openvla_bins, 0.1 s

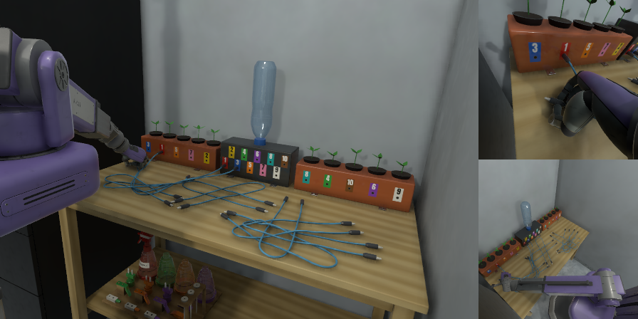R -434 30 1345, -24 73 64, 92 -4 40, 0, tips 18 34 104, 19 59 104, 6 36 86, -9 32 78, -18 32 70. Base. Camera 444, 5 -95 -30

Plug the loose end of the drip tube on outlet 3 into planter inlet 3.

128 128 128 128 128 128 1 129 136 122 130 121 122 128 127 126 128 128 127 128 127 126 128 128 128
